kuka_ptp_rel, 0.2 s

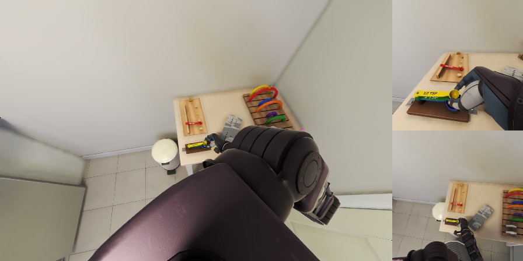R joints -45 23 7 111 8 -13 72, 279 -265 45, 47 48 -74, 74 -68 2, 9, tips 13 23 105, 13 52 105, 6 37 55, -9 34 51, -17 33 47. Torso joints 860. Base. Head -40 62. Camera 98 -45 704, 36 -31 -88, -65 -76 0

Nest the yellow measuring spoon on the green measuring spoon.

PTP_REL {A1 0.75, A2 -0.28, A3 -0.49, A4 -1.56, A5 -0.13, A6 0.91, A7 -0.28}
GRIP(0.0)
